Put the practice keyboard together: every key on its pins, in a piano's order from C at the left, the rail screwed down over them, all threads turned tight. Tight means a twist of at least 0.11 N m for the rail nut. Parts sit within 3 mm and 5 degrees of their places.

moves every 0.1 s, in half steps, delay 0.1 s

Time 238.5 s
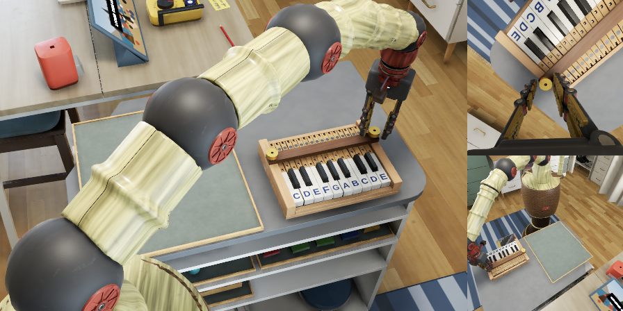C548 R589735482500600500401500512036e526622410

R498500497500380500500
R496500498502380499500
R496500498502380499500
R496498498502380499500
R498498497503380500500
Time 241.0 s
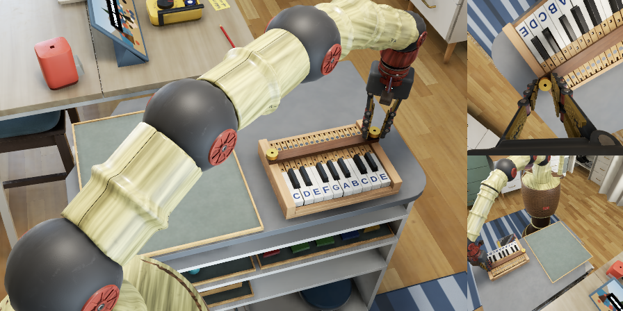C548 R589735482500600500412500548027e527622410

R500498500499620498500
R502498499499622498500
R502498499499622498500
R502498499499620498500
R500498497499620498500
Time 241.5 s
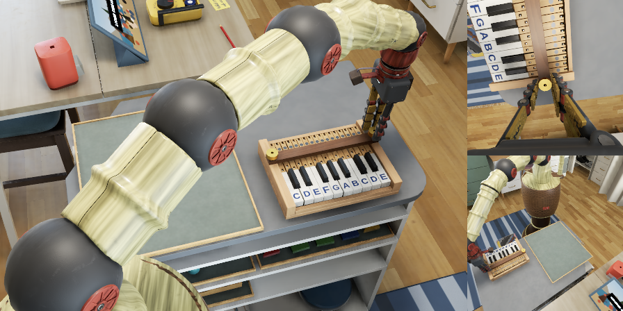C548 R589735482499600500516500599027e527623410

R500498497499620498500
R500498497499620498500
R500498497499620498500
R500498497497620500500
R500498497498620501510
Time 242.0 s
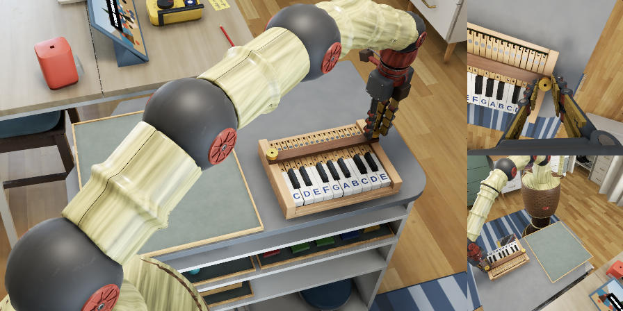C548 R589735482500600500592500539027e526622410

R499498496498620501500
R499498496499612498500
R499498496499570498500
R499496498500526500500
hold
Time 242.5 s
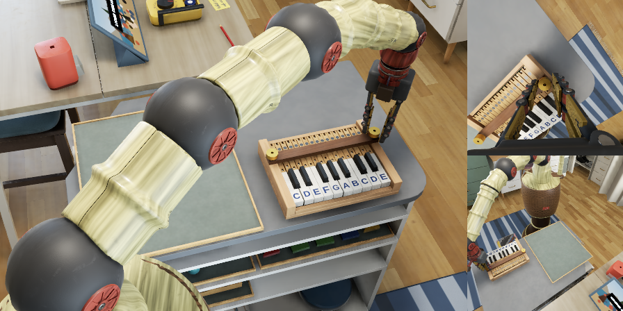C548 R589735482500600500589500454037e527622410

hold
hold
hold
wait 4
R497498495500450500500
R497498495502400499500
